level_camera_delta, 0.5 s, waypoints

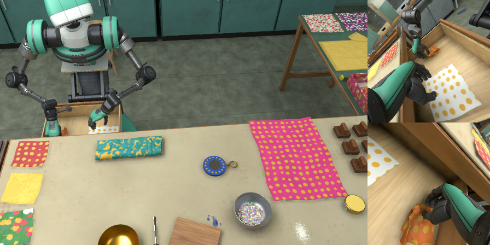R -694 1545 1231, -1 99 13, 11 13 -99, 22, tips 15 28 124, 21 66 125, 4 65 125, -13 66 121, -28 68 109. L -451 1440 1260, 0 100 1, 100 0 10, 40, tips 15 -19 124, 21 -74 125, 4 -75 125, -13 -75 121, -27 -77 110. Base. Camera 2270, 1 75 66, 100 -1 0

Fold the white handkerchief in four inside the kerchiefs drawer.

R501500487490500499499t500500500i500500500m500500500r500500500l500500500 L500500500t500500500i500500500m500500500r500500500l500500500 B500500500
